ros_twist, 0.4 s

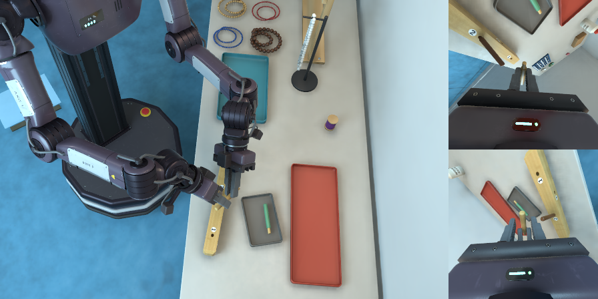R 641 -32 155, 45 39 -80, -84 -12 -53, 32. L 638 9 150, 52 -49 -70, 84 12 53, 11. Camera 949 -371 1334, -31 34 -89, 66 75 5

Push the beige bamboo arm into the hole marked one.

right_twist: {linear: {x: 0.009, y: 0.010, z: -0.017}, angular: {x: 0.00, y: 0.00, z: 0.00}}
right_gripper: {position: 0.032}
left_twist: {linear: {x: 0.000, y: 0.000, z: 0.001}, angular: {x: 0.00, y: 0.00, z: 0.00}}
left_gripper: {position: 0.000}
